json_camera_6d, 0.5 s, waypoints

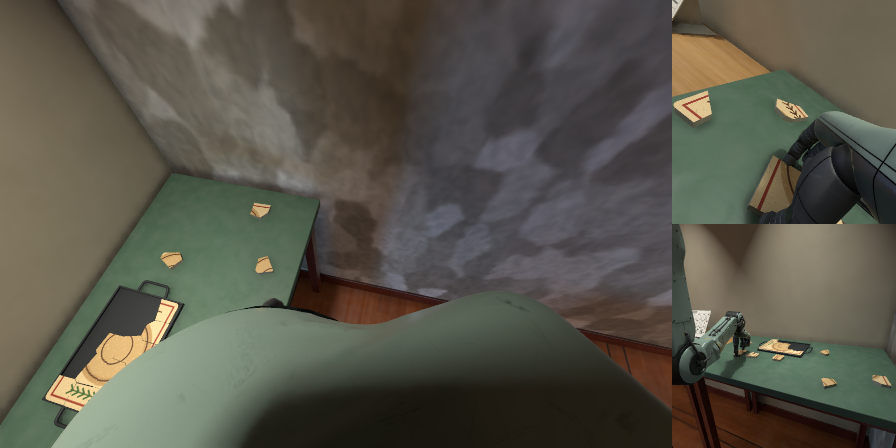R -453 543 638, 1 66 75, -100 3 -2, 43, tips 20 14 149, 19 99 150, 8 53 84, -14 48 74. Base. Camera 849, 0 -53 -85
{"arm": {"position": [-0.453, 0.543, 0.638], "rotation": [0.033, 0.747, -0.664, -0.999, 0.031, -0.015], "gripper": 0.043, "thumb": [0.020, 0.014, 0.149], "index": [0.019, 0.099, 0.150], "middle": [0.008, 0.053, 0.084], "ring": [-0.014, 0.048, 0.074]}, "base": [0.000, 0.000, 0.000]}

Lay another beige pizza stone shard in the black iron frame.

{"arm": {"position": [-0.459, 0.526, 0.623], "rotation": [-0.017, 0.747, -0.664, -1.000, -0.018, 0.005], "gripper": 0.028, "thumb": [0.020, 0.024, 0.148], "index": [0.021, 0.089, 0.149], "middle": [0.008, 0.053, 0.077], "ring": [-0.014, 0.050, 0.068]}, "base": [0.000, 0.000, 0.000]}
